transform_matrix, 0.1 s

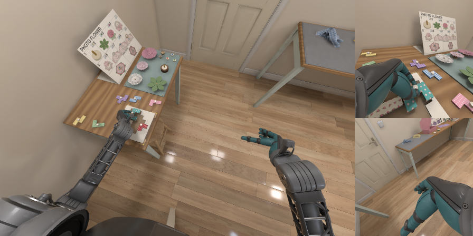R 451 -247 1047, 40 60 -69, 60 -74 -30, 96, tips 15 -12 123, 21 106 124, 4 106 125, -13 107 122. L 461 400 831, 61 -12 -78, -20 -98 0, 4, tips 15 -33 125, 16 -59 126, 7 -44 68, -10 -41 60. Base. Camera 215 17 1575, 37 12 -92, 30 -95 0
right matrix: 0.697 0.597 0.398 0.451 0.294 -0.743 0.601 -0.247 0.655 -0.302 -0.693 1.047; gripper: 0.096; thumb: 0.015 -0.012 0.123; index: 0.021 0.106 0.124; middle: 0.004 0.106 0.125; ring: -0.013 0.107 0.122
left matrix: 0.767 -0.199 0.610 0.461 -0.159 -0.980 -0.120 0.400 0.622 -0.005 -0.783 0.831; gripper: 0.004; thumb: 0.015 -0.033 0.125; index: 0.016 -0.059 0.126; middle: 0.007 -0.044 0.068; ring: -0.010 -0.041 0.060
base: 0.000 0.000 0.000

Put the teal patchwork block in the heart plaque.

right matrix: 0.697 0.597 0.398 0.451 0.293 -0.743 0.601 -0.247 0.655 -0.302 -0.693 1.047
left matrix: 0.767 -0.202 0.610 0.461 -0.159 -0.979 -0.124 0.401 0.622 -0.002 -0.783 0.828; gripper: 0.000; thumb: 0.017 -0.038 0.124; index: 0.016 -0.055 0.124; middle: 0.006 -0.044 0.068
